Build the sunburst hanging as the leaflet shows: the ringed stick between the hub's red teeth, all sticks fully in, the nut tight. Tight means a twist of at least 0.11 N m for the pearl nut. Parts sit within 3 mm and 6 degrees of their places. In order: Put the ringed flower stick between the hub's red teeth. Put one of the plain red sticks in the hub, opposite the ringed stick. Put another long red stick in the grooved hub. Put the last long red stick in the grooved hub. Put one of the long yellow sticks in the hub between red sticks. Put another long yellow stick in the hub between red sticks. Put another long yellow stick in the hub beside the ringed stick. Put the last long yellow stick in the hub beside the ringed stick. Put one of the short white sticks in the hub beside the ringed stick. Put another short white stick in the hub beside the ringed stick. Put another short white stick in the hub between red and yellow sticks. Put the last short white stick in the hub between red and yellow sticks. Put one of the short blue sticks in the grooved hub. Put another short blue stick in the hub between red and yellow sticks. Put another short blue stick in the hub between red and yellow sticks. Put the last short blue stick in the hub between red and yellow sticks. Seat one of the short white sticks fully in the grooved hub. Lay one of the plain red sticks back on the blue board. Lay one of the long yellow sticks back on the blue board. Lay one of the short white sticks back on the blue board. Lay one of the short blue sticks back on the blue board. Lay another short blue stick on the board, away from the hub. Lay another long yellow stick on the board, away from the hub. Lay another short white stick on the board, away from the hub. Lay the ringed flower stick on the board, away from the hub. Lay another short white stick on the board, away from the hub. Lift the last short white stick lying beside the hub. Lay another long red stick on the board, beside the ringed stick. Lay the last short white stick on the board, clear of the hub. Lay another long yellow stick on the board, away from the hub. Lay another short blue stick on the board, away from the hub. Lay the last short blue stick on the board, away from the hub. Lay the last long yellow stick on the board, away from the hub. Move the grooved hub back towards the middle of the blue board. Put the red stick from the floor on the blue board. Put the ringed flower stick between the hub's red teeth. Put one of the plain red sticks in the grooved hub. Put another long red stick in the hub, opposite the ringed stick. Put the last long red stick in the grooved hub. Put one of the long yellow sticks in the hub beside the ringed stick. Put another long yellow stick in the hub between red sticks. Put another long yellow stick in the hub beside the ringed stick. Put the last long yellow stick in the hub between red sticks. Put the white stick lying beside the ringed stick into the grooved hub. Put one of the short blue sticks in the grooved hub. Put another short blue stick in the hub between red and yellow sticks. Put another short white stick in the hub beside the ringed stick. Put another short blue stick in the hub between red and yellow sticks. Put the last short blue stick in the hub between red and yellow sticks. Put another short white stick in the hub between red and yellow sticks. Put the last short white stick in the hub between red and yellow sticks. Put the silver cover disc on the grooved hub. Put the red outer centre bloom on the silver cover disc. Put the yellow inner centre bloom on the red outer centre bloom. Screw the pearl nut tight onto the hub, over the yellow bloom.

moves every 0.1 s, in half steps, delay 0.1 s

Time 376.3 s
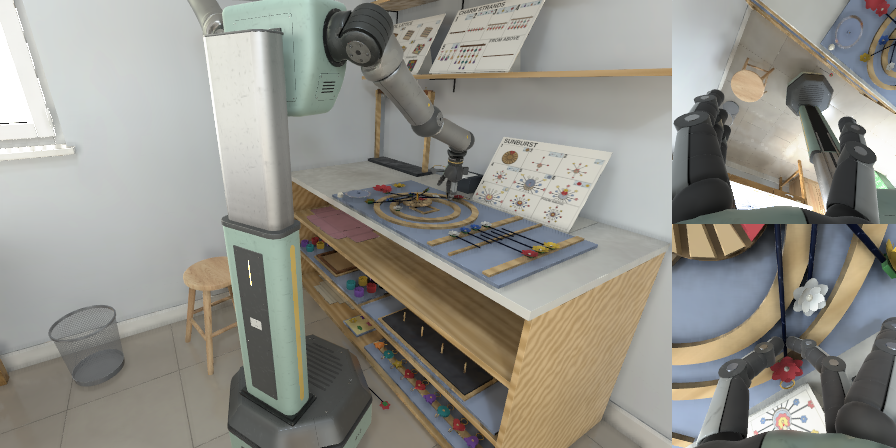C522 R622618609500599516502484599000t500491645i523599632m500509646r477599632e571532534 L447498639500600500584500446126t500576645i523426647m500426647r477426647e378424609

Ri500494505r500494505
Ri500494505r500494505
Ri500493505r500493505
hold
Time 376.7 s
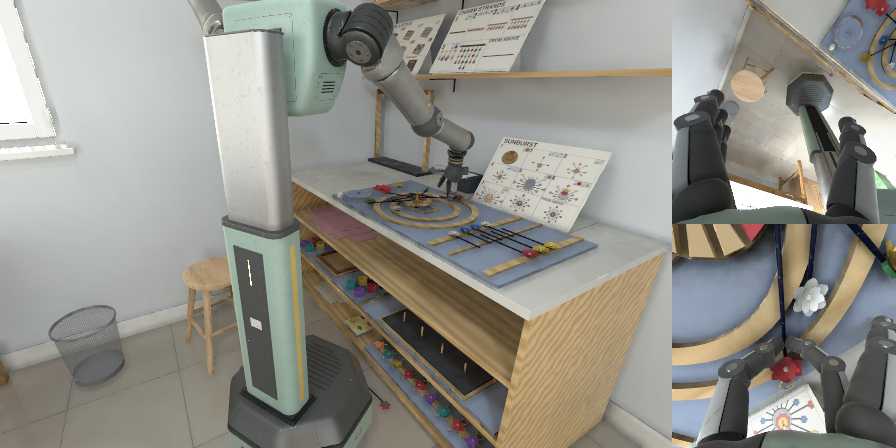C522 R622618609500599516502484599000t500491645i523593638m500509646r477592638e571532534 L447498639500600500584500446126t500576645i523426647m500426647r477426647e378424609

hold
Ri500496503r500496503
Ri500495503r500495503
hold
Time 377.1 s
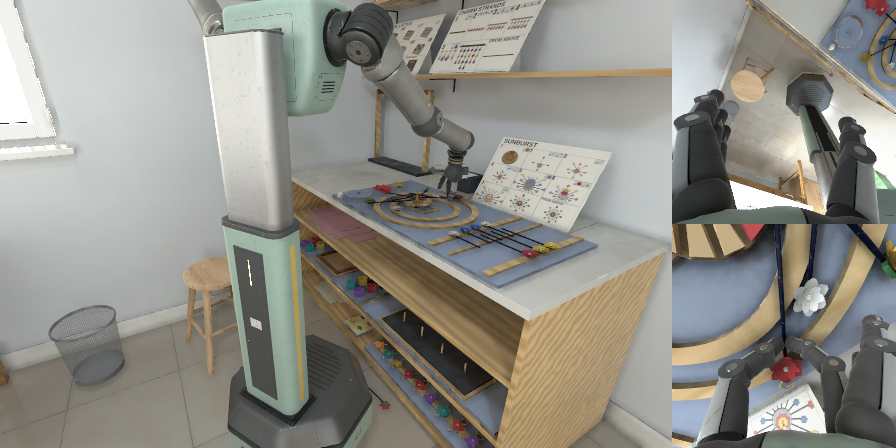C522 R622618609500599516502484599000t500491645i523588641m500509646r477587641e571532534 L447498639500600500584500446126t500576645i523426647m500426647r477426647e378424609

Ri500499500r500499500
Ri500499500r500499500
Ri500498501r500498501
Ri500496502r500496502
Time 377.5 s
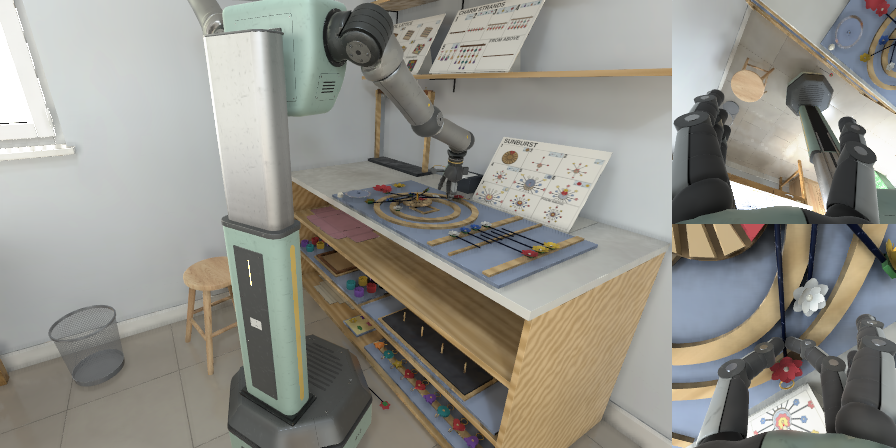C522 R622618609500599516502484599000t500491645i523584642m500509646r477584642e571532534 L447498639500600500584500446126t500576645i523426647m500426647r477426647e378424609

hold
hold
Ri500498501r500498501
hold
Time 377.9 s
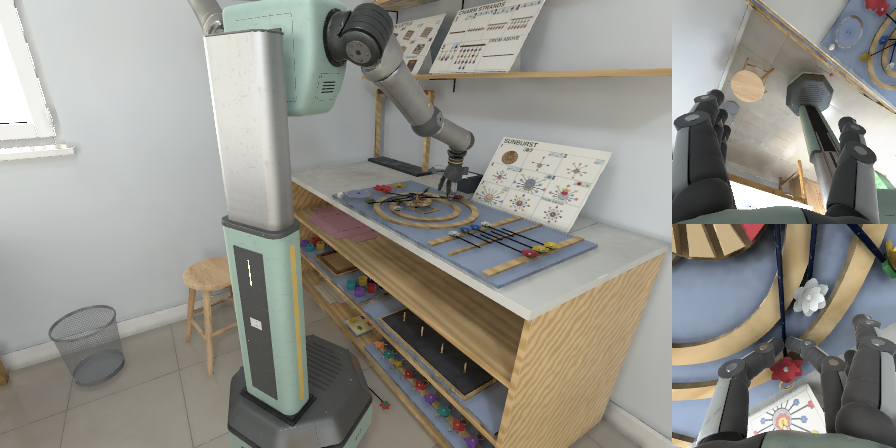C522 R622618609500599516502484599000t500491645i523581644m500509646r477581644e571532534 L447498639500600500584500446126t500576645i523426647m500426647r477426647e378424609

hold
hold
hold
hold
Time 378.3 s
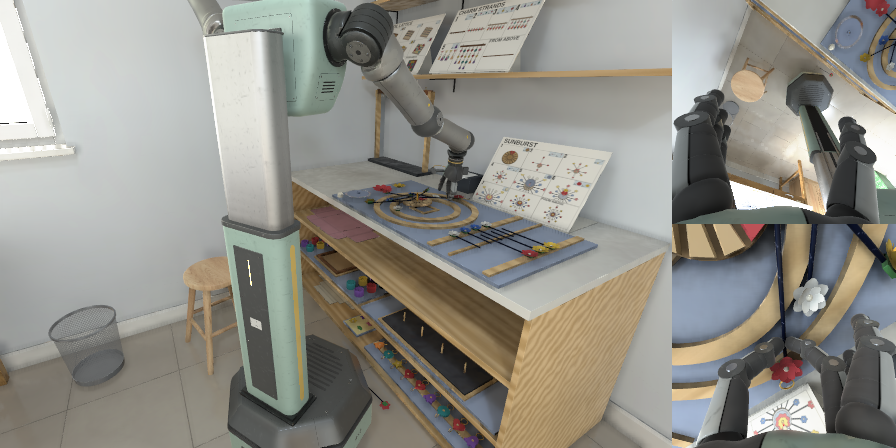C522 R622618609500599516502484599000t500491645i523580644m500509646r477580644e571532534 L447498639500600500584500446126t500576645i523426647m500426647r477426647e378424609

hold
hold
hold
hold
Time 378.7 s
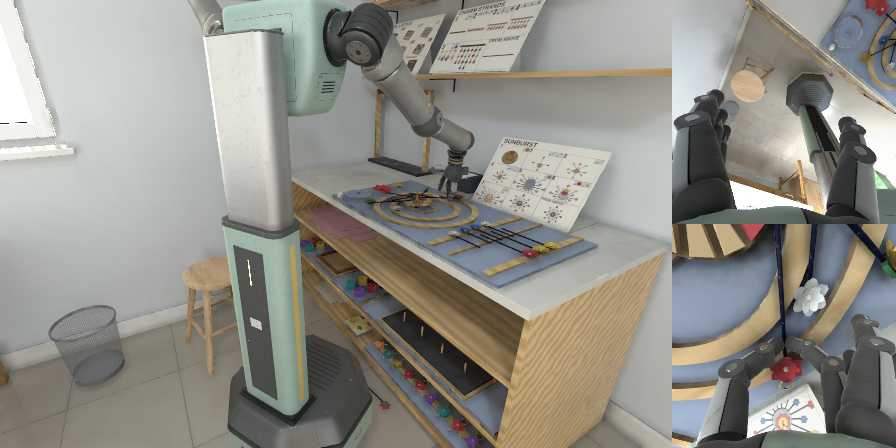C522 R622618609500599516502484599000t500491645i523580644m500509646r477580644e571532534 L447498639500600500584500446126t500576645i523426647m500426647r477426647e378424609

R498496496
R498490496
R498480496
R498466496
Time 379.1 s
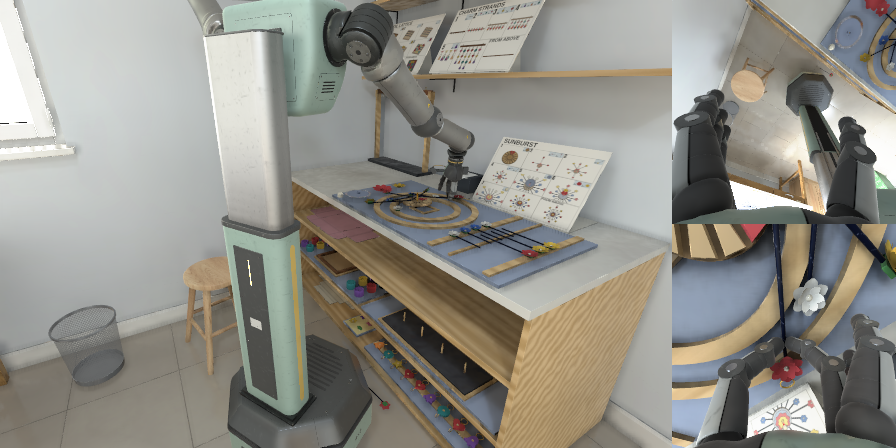C522 R622616609501599516502484599000t500491645i523580644m500509646r477580644e571533533 L447498639500600500584500446126t500576645i523426647m500426647r477426647e378424609

R499458494
R505464484500504500500
R510474472500508500500
R518484452498512501500
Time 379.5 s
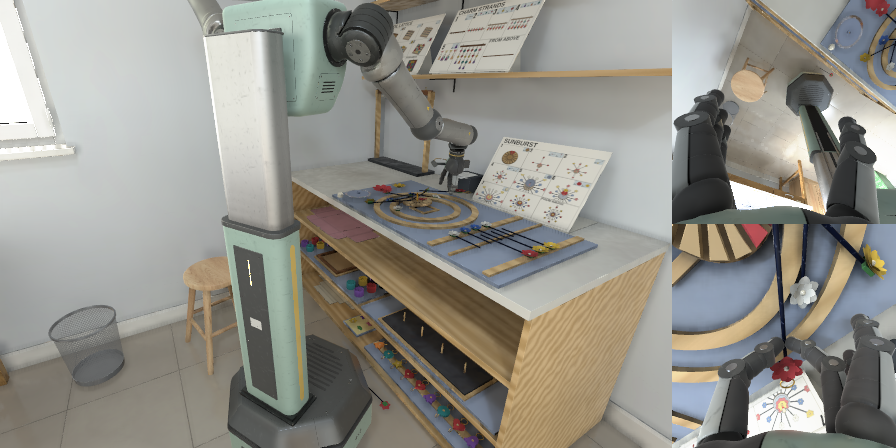C522 R623609607501599516504484599000t500491645i523580644m500509646r477580644e570536530 L446498639500600500584500446126t500576645i523426647m500426647r477426647e378424609

R529486434498518501500
R537492414500524500500
R545496399500528500500
R550500387500530500500
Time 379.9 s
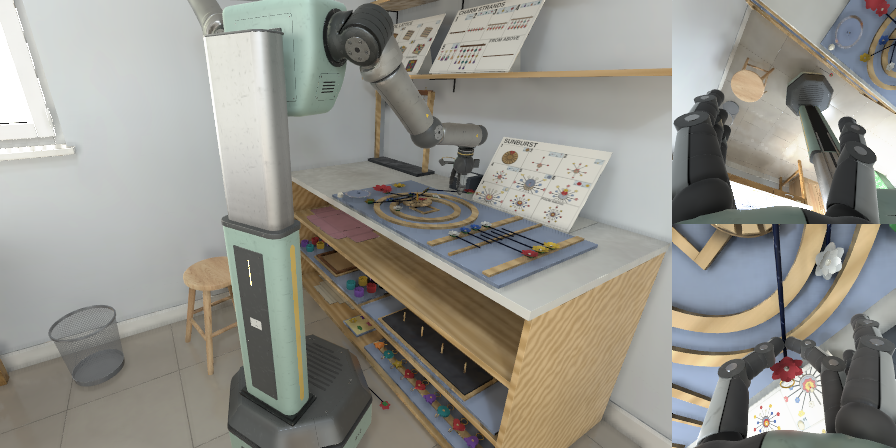C522 R631607589504599515521484596000t500491645i523580644m500509646r477580644e569542520 L447498639500600500584500446126t500576645i523426647m500426647r477426647e378424609

R553498383500532500500
R553498383497532499500
R554498382497534499500
R553500381497534499500
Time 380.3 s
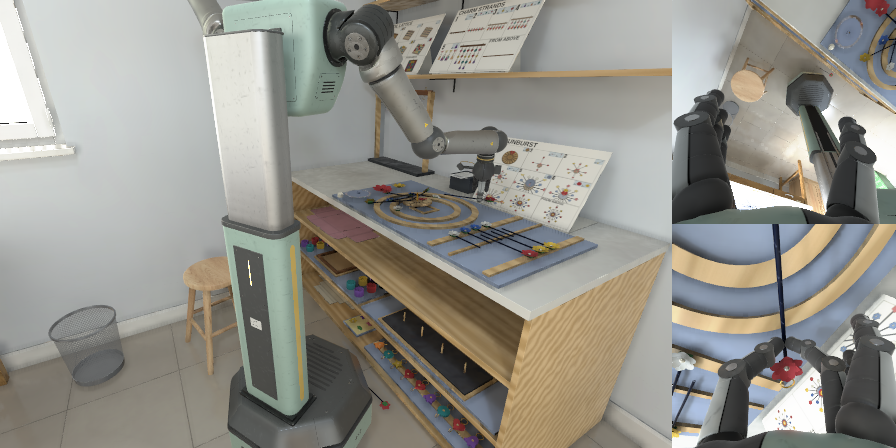C522 R642607566507599513541485590000t500491645i523580644m500509646r477580644e569546509 L447498639500600500584500446126t500576645i523426647m500426647r477426647e378424609

R553500379497532499500
R553498383497532499500
R553496383499534498500
R552498381500534500500
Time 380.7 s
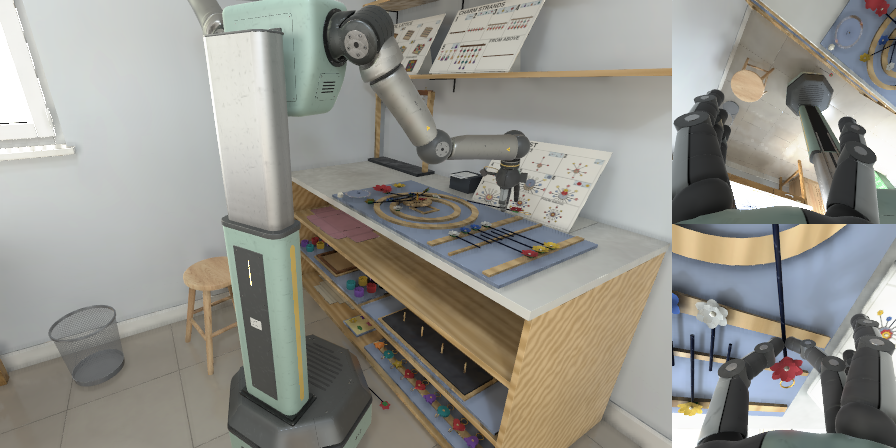C522 R655607537511599510565485574000t500491645i523580644m500509646r477580644e571546499 L447498639500600500584500446126t500576645i523426647m500426647r477426647e378424609

R553500383498532501500
R547506395497530499500
R542512407497526499500
R532520423499520498500
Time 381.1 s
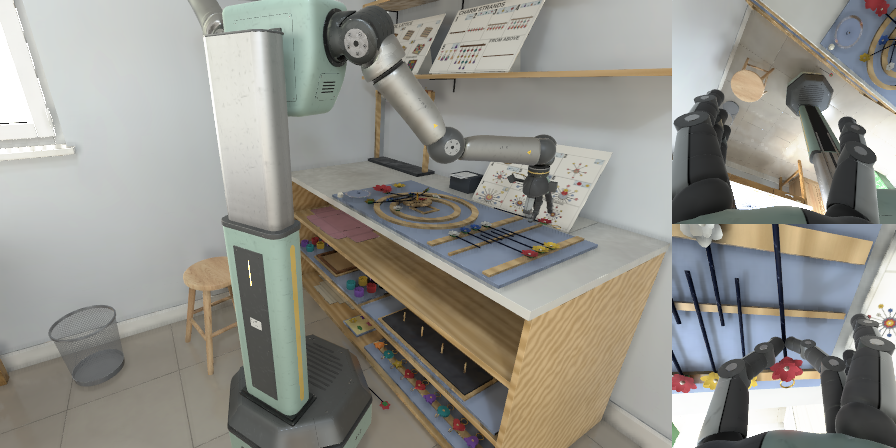C522 R666609514512599507581486558000t500491645i523580644m500509646r477580644e577542489 L447498639500600500584500446126t500576645i523426647m500426647r477426647e378424609

R525524443499516498500
R513520464499510498500
R506512481499506498500
R498506492
